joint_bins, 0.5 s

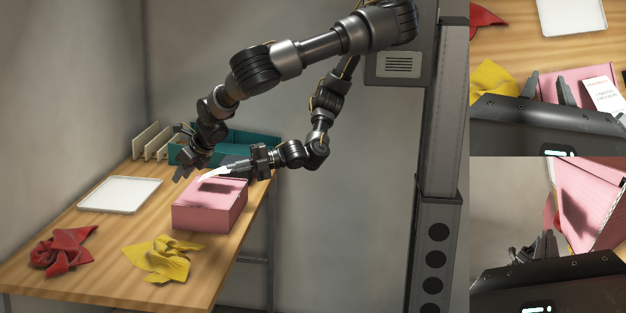R joints 27 5 -98 70 62 -23 -49, 519 52 145, 92 35 -15, -17 2 -99, 0. L joints 75 30 -116 83 -22 -23 -73, 645 189 164, 51 -25 -82, -44 -90 -1, 36. Torso joints 946. Base. Camera 208 1891 828, 15 -93 -33, -99 -16 0

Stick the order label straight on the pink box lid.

126 105 133 90 119 135 141 1 128 128 128 128 128 128 128 83 128 128 128 128
